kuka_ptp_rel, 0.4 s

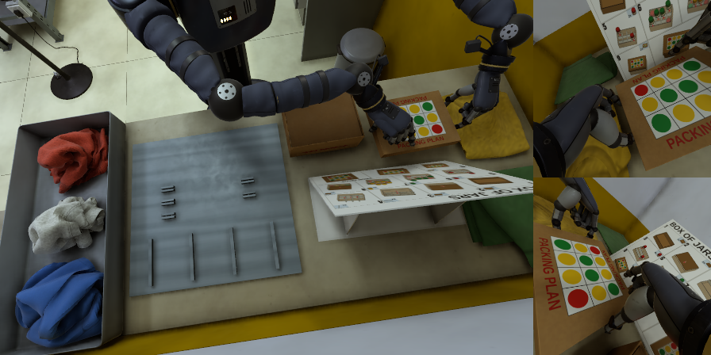R joints 80 -11 -91 66 32 -57 68, 609 241 70, 27 13 -95, 85 43 30, 70, tips 14 -12 123, 16 104 124, 6 44 74, -10 41 66, -22 39 60. L joints 76 60 -78 59 112 -57 -24, 635 440 54, -8 -24 -97, -95 31 0, 40, tips 14 -9 124, 15 -84 125, 6 -44 74, -10 -40 66, -21 -39 60. Torso joints 579. Base. Camera 729 -193 733, -27 8 -96, 47 88 -6

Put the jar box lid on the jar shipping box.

R: PTP_REL {A1 6.40, A2 5.44, A3 3.96, A4 9.48, A5 6.03, A6 -6.12, A7 -1.94}
R: GRIP(55.0)
R: SET_thumb({thumb_x 1.1, thumb_y 0.8, thumb_z 0.3})
L: PTP_REL {A1 7.73, A2 2.65, A3 -0.81, A4 8.90, A5 -4.22, A6 -4.41, A7 10.47}
L: GRIP(40.0)
